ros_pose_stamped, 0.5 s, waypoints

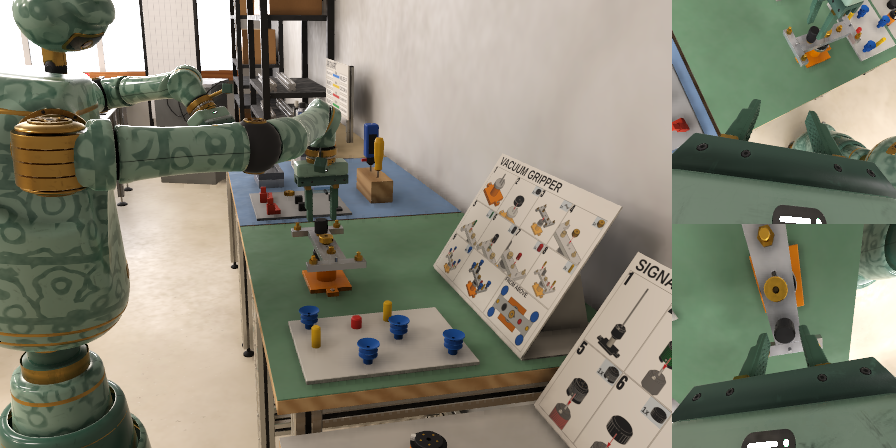R 571 27 138, 1 0 -100, -99 11 -1, 42. L 425 258 238, 44 -46 -77, -72 -70 1, 64. Base. Camera 151 -1218 555, 32 89 -32, 94 -34 0
right_pose: {position: {x: 0.5708, y: 0.0273, z: 0.1379}, orientation: {x: -0.669, y: 0.743, z: -0.001, w: 0.003}}
right_gripper: {position: 0.0418}
left_pose: {position: {x: 0.4249, y: 0.2579, z: 0.2375}, orientation: {x: 0.867, y: -0.366, z: 0.309, w: 0.135}}
left_gripper: {position: 0.0638}
base: {forward: 0.0000, left: 0.0000, turn_left: 0.000}

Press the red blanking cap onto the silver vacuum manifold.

right_pose: {position: {x: 0.5631, y: -0.0231, z: 0.1879}, orientation: {x: -0.814, y: 0.575, z: -0.056, w: 0.059}}
left_pose: {position: {x: 0.4248, y: 0.2574, z: 0.2385}, orientation: {x: 0.868, y: -0.364, z: 0.309, w: 0.136}}
base: {forward: -0.0002, left: -0.0004, turn_left: 0.001}
